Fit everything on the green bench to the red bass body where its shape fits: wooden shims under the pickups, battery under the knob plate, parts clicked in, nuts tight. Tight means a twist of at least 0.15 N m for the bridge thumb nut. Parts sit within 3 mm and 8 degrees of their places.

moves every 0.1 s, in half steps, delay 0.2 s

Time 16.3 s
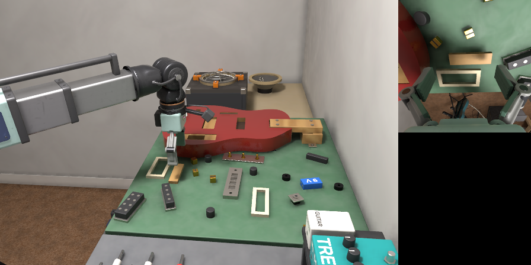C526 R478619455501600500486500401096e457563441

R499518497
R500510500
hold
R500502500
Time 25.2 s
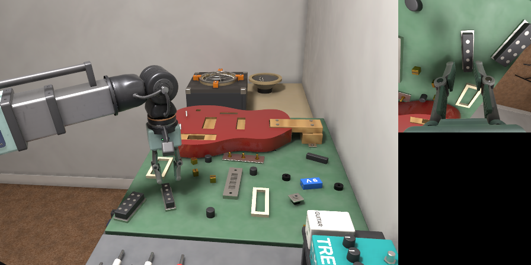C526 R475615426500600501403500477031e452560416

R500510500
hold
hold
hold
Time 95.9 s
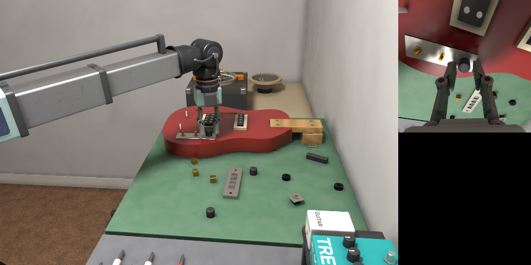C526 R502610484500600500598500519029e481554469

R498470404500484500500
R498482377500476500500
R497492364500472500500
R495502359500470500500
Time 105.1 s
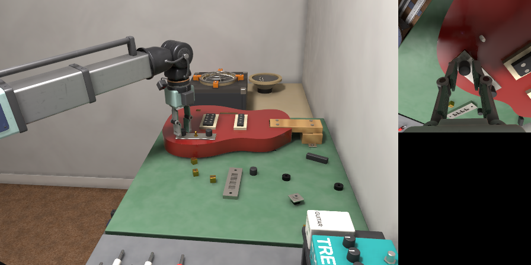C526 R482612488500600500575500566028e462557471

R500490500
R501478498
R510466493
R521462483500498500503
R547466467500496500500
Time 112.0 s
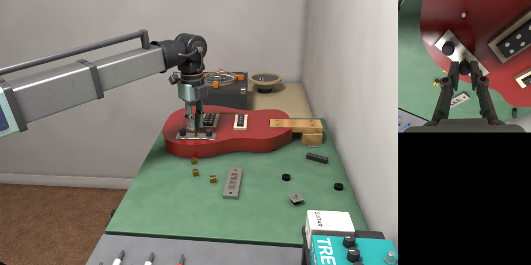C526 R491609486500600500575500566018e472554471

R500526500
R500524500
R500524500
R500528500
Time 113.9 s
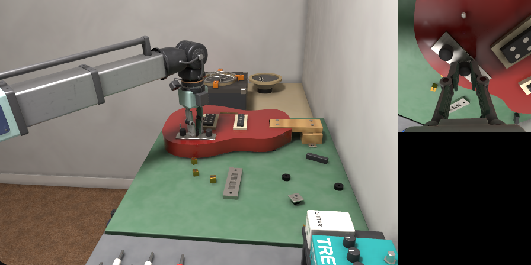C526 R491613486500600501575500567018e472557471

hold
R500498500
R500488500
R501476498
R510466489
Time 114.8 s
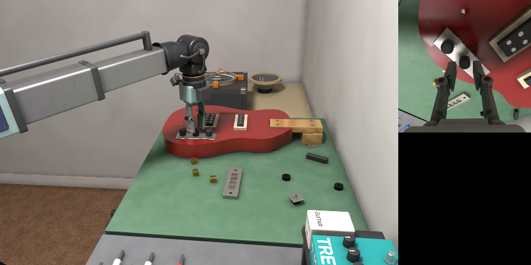C526 R494607483499600500576500565028e475552468

R594492394500520500500
R596498390498520499500
R597502386498522499500
R597508386498522499500
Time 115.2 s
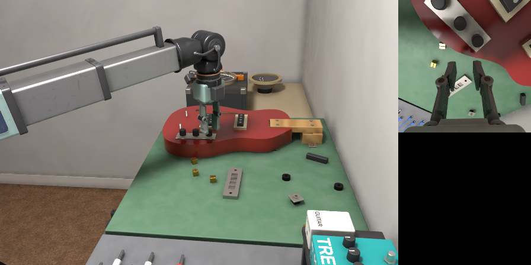C526 R506604470499600501581500559039e487550454

R599510387500522500500
R599514387500522500500
R598516389500522500500
R596520388499522497500
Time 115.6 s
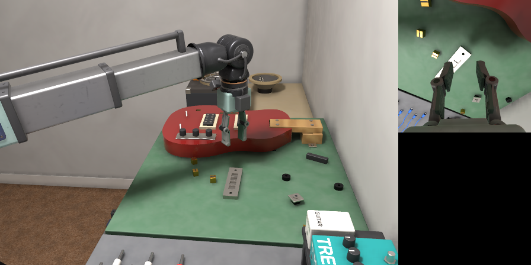C526 R522605452499600500587501549039e501551439

R596522388499522497500
R593528391498522499500
R590534397500520500500
R576540412500514500500
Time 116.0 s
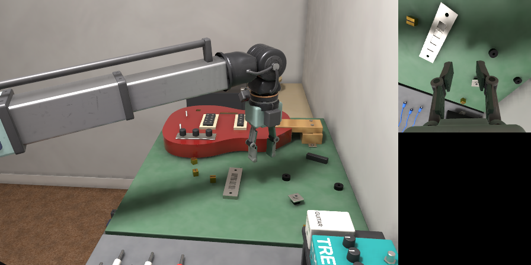C526 R537609434500600500593500538039e515554424

R562544429500510500500
R538542456
R519536478
R506528492
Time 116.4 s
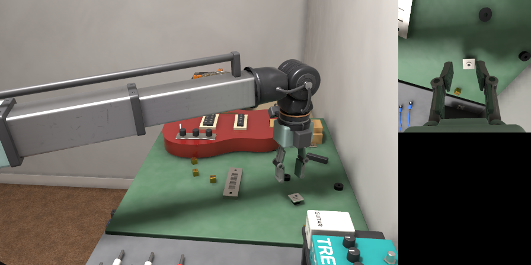C526 R549615420499600501595500530039e526560413

R502518496
R501510498
hold
hold
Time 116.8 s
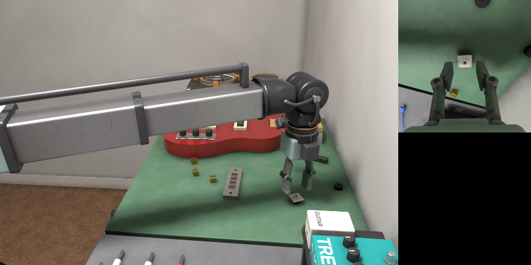C526 R551619418499600500596500529039e527563412

hold
R500508500
R499516502498498499500
R499524502
R500524500
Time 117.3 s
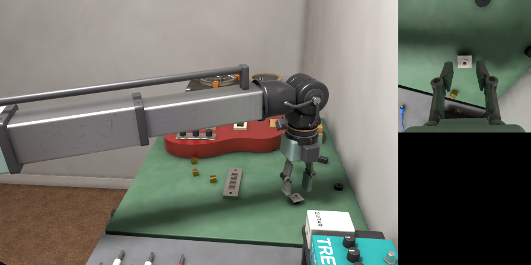C526 R551620418500600500596500529039e527564412

R500520500
R500514500
R500508500
hold
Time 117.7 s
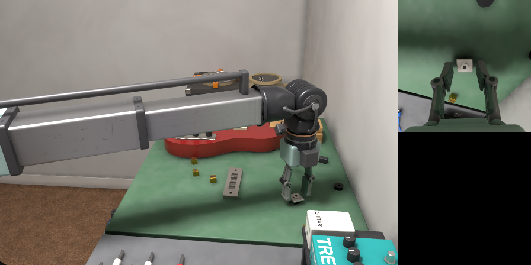C526 R551624418500600499595500530039e526567413

R500502500500500500461
hold
hold
hold
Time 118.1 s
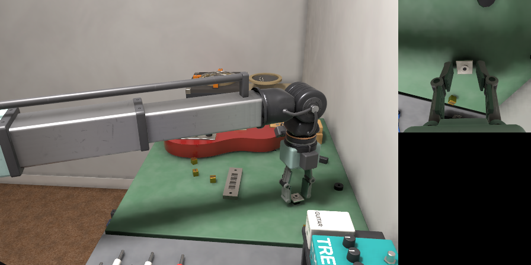C526 R551624418500600499595500530033e526567413

R500498500
R500488500
R499476502
R492460518
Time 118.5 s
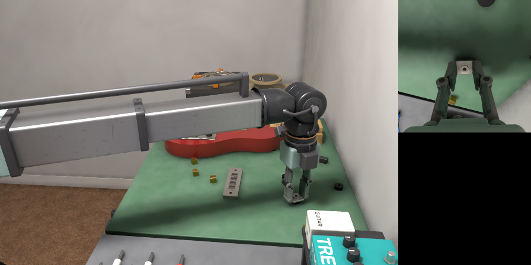C526 R551624418500600499595500530027e526567413

R482450538
R468446569500504500500
R453448595500508500500
R445456613500512500500
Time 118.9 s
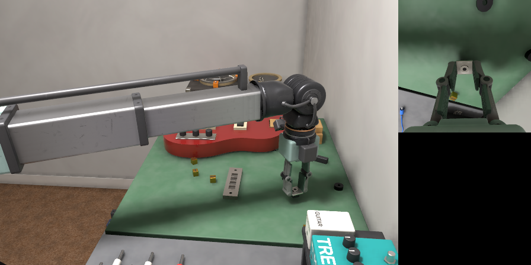C526 R549618422500600499595500530027e524561417

R441464622500514500500
R439468626502514501500
R438472628502516501500
R437476630502516501500
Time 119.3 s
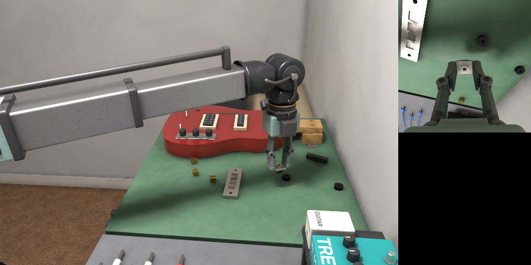C526 R541611439500600499597500524027e516555433

R437478630500516500500
R437480630500516500500
R437482630500516500500
R437484630502514501500
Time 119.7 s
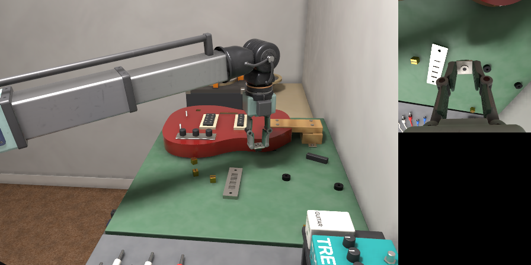C526 R531607460500600499599500516027e507552452

R437486630502514501500
R437488630502514501500
R437488630500516500500
R437490630500516500500
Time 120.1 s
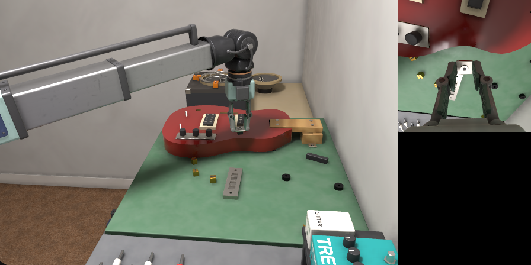C526 R520604483500600500600500506027e499550470

R437492630500516500500
R437494630500516500500
R436496631500516500500
R436498631502516501500
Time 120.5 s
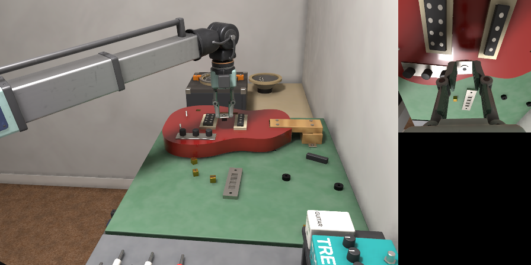C526 R511603501500600499600500499027e490548489

R437502630502514501500
R439506626502512501500
R443512617500510500500
R452518599500508500500
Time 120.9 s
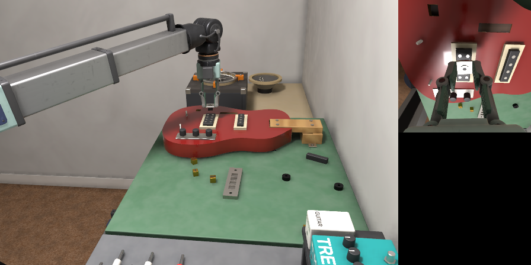C526 R501603522500600500599500490027e482548507

R463524575
R479526545
R490528522
R497524507
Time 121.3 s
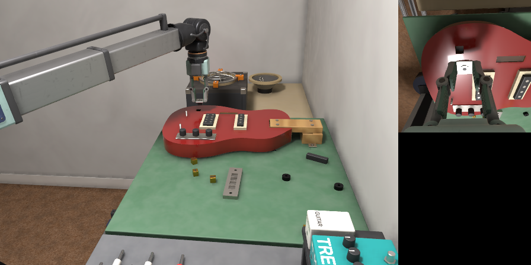C526 R493606537500600499599500486027e476551520

R499518502
hold
hold
hold
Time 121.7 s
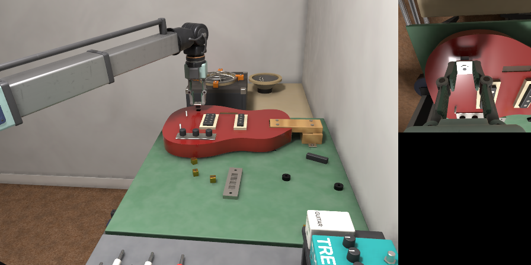C526 R493610539500600500599500486027e476554521

hold
R500506500
R500512500500502500500
R500520500
R500522500
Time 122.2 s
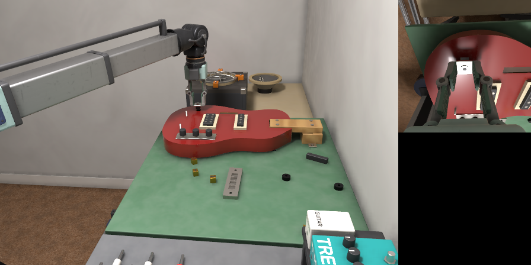C526 R493611539500600500599500486027e476555521

R500524500
R500524500
R500524500
R500524500
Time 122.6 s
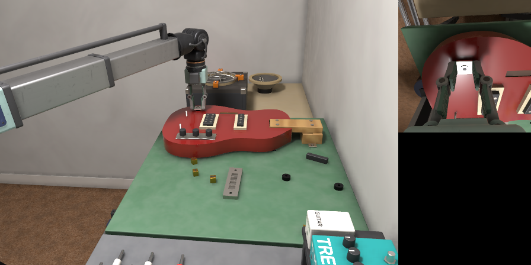C526 R493614539500600500599500485027e476558521

R500528500
R500534500
hold
R500534500
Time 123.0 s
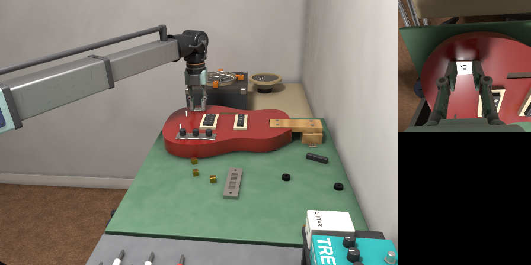C526 R493615539500600500599500485027e476559521

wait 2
R500522500
R500514500
R500504500
R500496500
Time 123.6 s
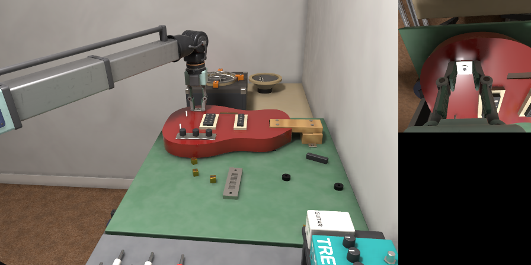C526 R493615539500600500599500485027e476559521

hold
hold
hold
R500498500
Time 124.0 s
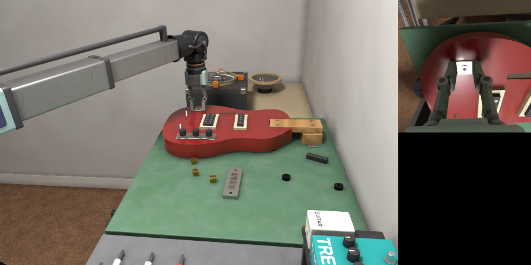C526 R493615539500600500599500485027e476559520

R500500500500500500510
R500500500500500500509
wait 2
R500500500
R500490500
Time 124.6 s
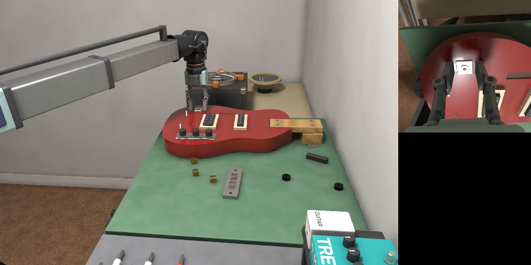C526 R493615539500600500599500485036e476559520

R502480496
R517470483500504500500
R536466466500510500500
R556470451500524500500
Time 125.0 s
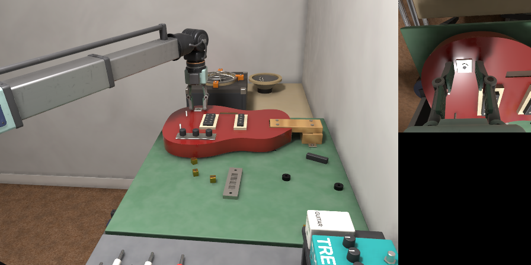C526 R493612539500600500599500485036e476557520

R567476441500536500489
R571484438500544500500
R571490438500550500500
R567494441500552500500
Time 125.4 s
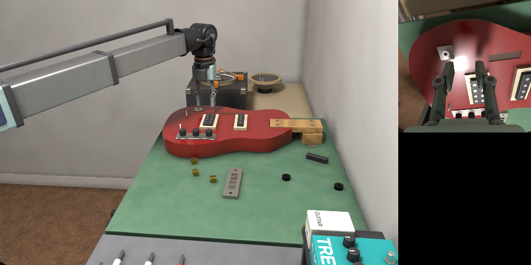C526 R503608530500600500595500469031e485553512

R566496443500552500500
R565496442500552500500
R567496441500550500500
R567498441500550500500
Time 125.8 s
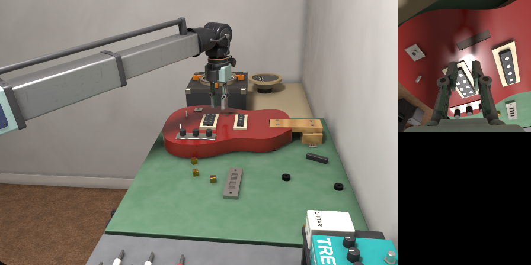C526 R513607521500600500582500443025e495552504

R566500443500552500500
R565502442500552500500
R565502442500552500500
R565502442500550500500
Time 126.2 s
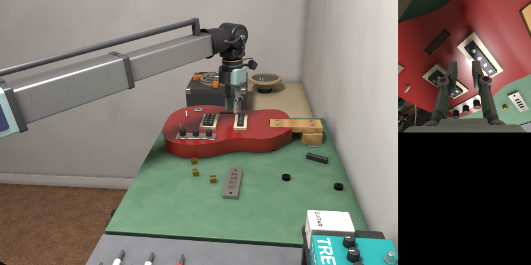C526 R524607512500600500563500422025e504552496

R566502443500550500500
R567502441500552500500
R567504441498552499500
R567504441498552499500
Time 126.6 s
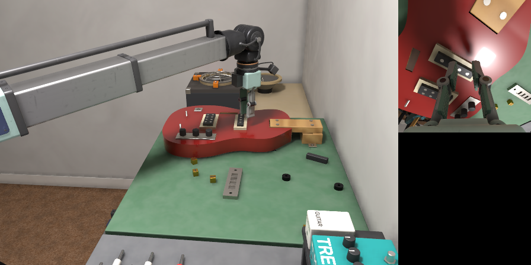C526 R535607502500600500539500408025e514552488

R565506442500552500500
R565506442500552500500
R565506442500550500500
R566508443500550500500
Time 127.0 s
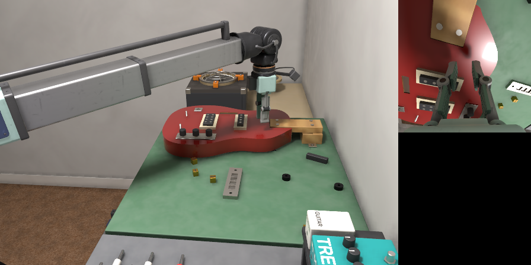C526 R545608493500600500511500401025e524553480

R566508443500550500500
R566510443500552500500
R565510442500552500500
R565512442500552500500
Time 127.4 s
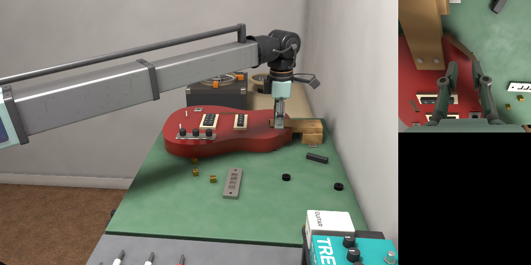C526 R556609484500600500483500401025e534554472

R566512440500552500500
R568516439500550500500
R571520438498548499500
R567528441498538499500
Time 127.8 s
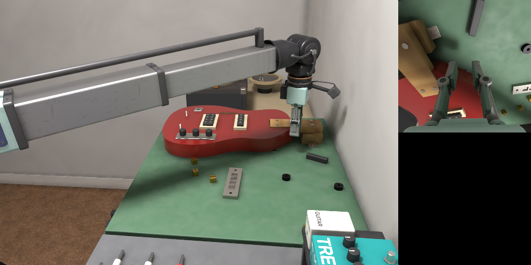C526 R566611474500600500455500410025e544555464

R559534450500526500500
R540536466500514500500
R522534482
R508526493
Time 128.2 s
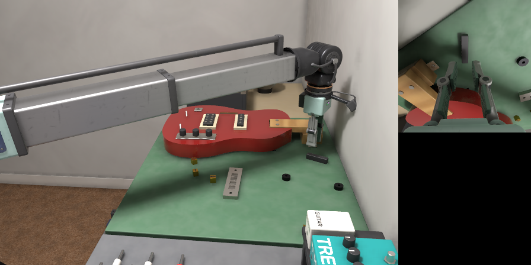C526 R576616466500600500441500420025e553560456

R502518496
hold
hold
R500502500
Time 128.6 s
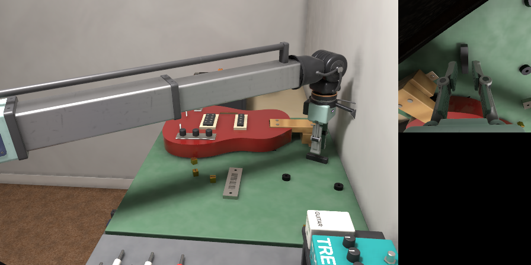C526 R577620465500600500440500420025e554563456

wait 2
R500510500
R500522500
R500530500
R502532501
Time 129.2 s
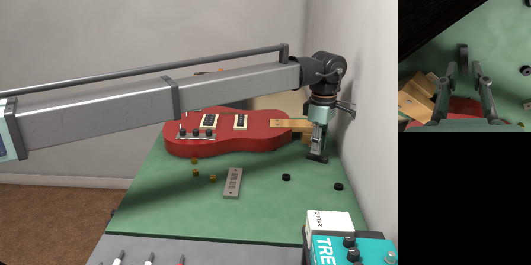C526 R577621465500600500440500420025e554564456

R500526500
R500520500
R500512500
hold
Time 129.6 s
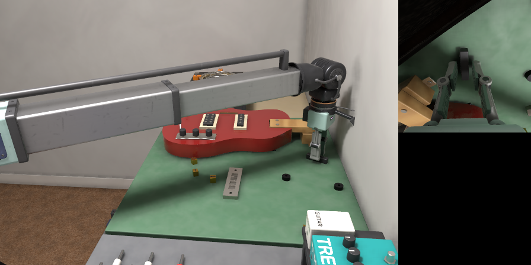C526 R577625465500600500440500420025e554568456

hold
R500500500501500498475
hold
hold
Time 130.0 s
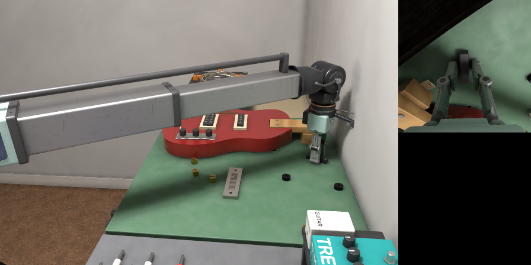C526 R577626465500600500440500420025e554569456

R500500500500500500500
hold
hold
R500494500
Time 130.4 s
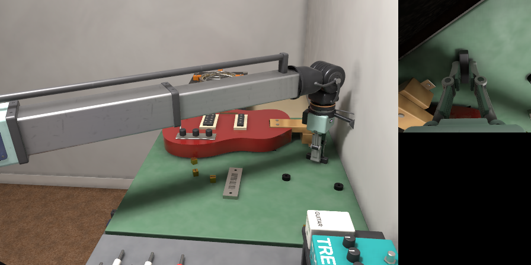C526 R577626465500600500440500420013e554569455

R500482500
R494462508500498500500
R481442522500496500500
R460432543500492500500
R441432565500486500500
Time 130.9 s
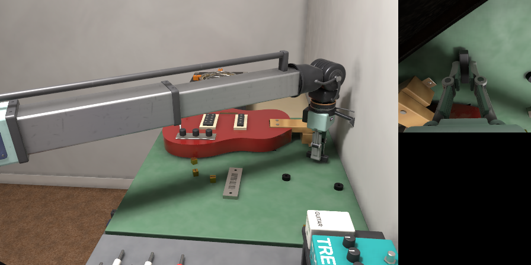C526 R577623466500600500440500420013e553565456

R423438583500480500500
R414448594500476500500
R410458599500476500500
R408466603500476500500
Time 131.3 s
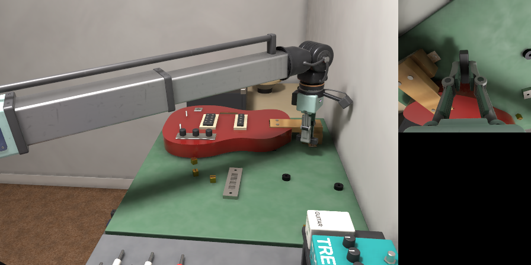C526 R567612476500600500447500415013e543556467

R405472604499476502500
R405478604499474502500
R404482605500474500500
R404484605500474500500
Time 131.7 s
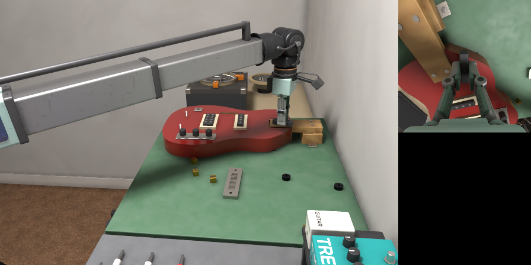C526 R553607492500600500459500409013e529551481

R404488605500476500500
R404492605502476501500
R405500604502476501500
R409506601502478501500
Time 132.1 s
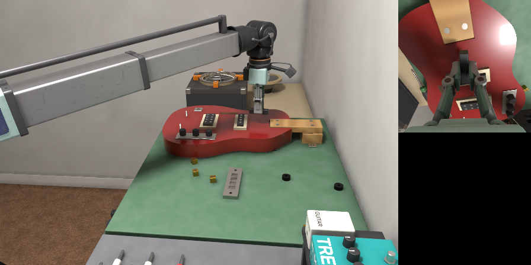C526 R537604509501600500472500404013e515549496

R419516588500482500500
R436524571500488500500
R456530548
R477532527
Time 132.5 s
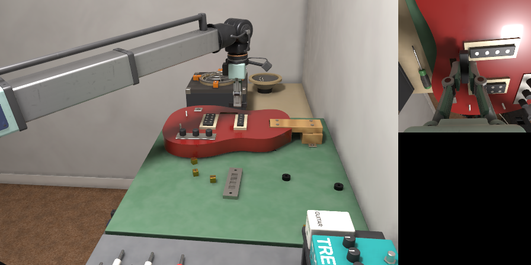C526 R523606524500600500483500401013e503551509

R490528513
R496522503
R500514500
hold
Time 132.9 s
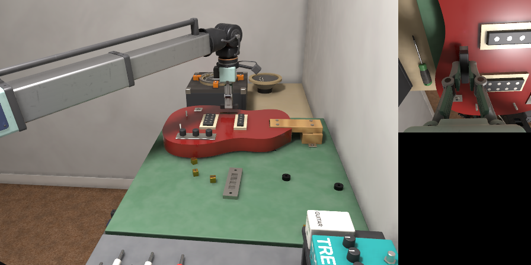C526 R519610529500600500485500401013e500555512

hold
R500500500
hold
hold
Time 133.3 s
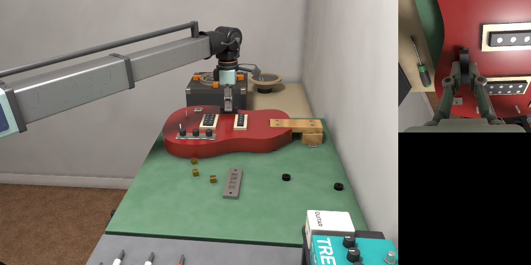C526 R519612529500600500485500401013e500556512

R500506500500498500500
R500512500
R500518500
R500522500
R498524499
R500526500
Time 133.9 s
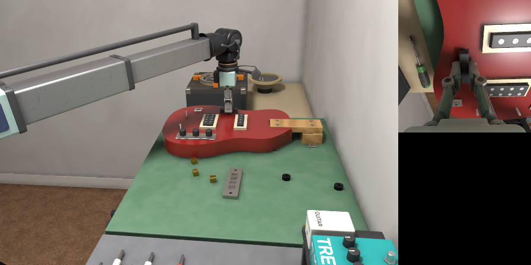C526 R519614529500600500486500401013e500558512

R500530500
R500534500
R500534500
hold
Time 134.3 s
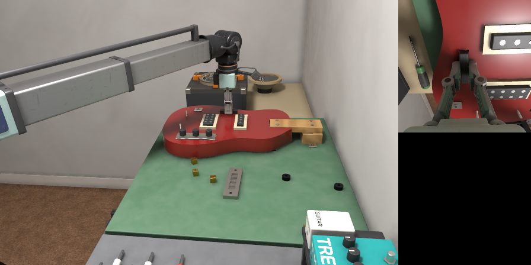C526 R519615529501600501486501401013e500559512

hold
R500524500
R500512500
R500504500
R500496500
R500494500
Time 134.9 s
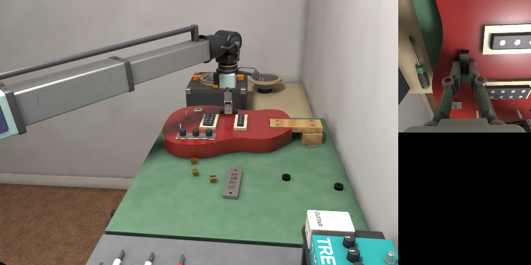C526 R519615529500600500486500401013e500559512

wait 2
R500496500
R500498500499500502510
R500498500499500502509
hold
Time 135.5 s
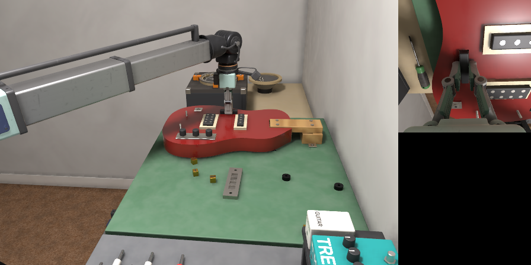C526 R519615529500600500486500401013e500558512

hold
R500500500
R500490500
R499476497
